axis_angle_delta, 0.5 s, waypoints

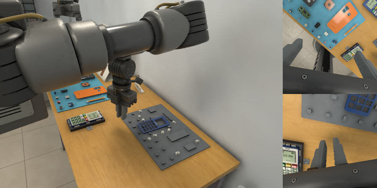R 406 -102 918, -1 1 -100, 25 -97 -1, 15. L 381 264 1172, 0 0 -100, 39 -92 0, 110. Base. Camera 48 -606 1384, 58 64 -51, 76 -65 5

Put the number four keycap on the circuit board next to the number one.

right position: 10.3 -11.8 -1.7; rotation: 0.00 -0.02 1.00 22.6
left position: 0.0 0.0 0.0
base: 0.0 0.0 0.0
